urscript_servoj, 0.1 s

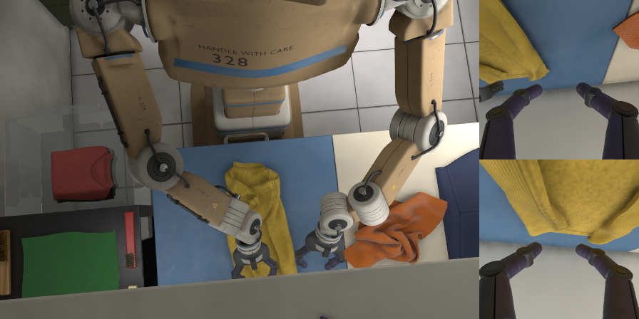R joints 72 -6 -118 50 -28 -32 43, 588 -36 877, 70 11 -71, -15 99 1, 44, tips 0 -31 146, 0 30 147. L joints 49 15 -55 76 -45 -59 0, 555 119 915, 58 -9 -81, 16 99 0, 44, tips 0 31 146, 0 -30 147. Torso joints 594. Base. Camera 395 -70 1972, -12 1 -99, 8 100 0
servoj([1.2652, -0.0982, -2.0538, 0.8789, -0.4858, -0.5635, 0.7588]) # right
rq_move(167) # right
set_thumb([0.000, -0.031, 0.146]) # right
set_index([0.000, 0.030, 0.147]) # right
servoj([0.8578, 0.2556, -0.9676, 1.3280, -0.7922, -1.0255, -0.0069]) # left
rq_move(166) # left
set_thumb([0.000, 0.031, 0.146]) # left
set_index([0.000, -0.030, 0.147]) # left
set_torso([0.594])
set_base([0.000, 0.000, 0.0000])

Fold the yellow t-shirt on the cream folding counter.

servoj([1.3237, -0.0113, -2.0246, 1.0589, -0.5406, -0.6259, 0.7987]) # right
rq_move(166) # right
set_thumb([0.000, -0.030, 0.146]) # right
set_index([0.000, 0.029, 0.147]) # right
rq_move(165) # left
set_base([0.000, 0.000, 0.0001])
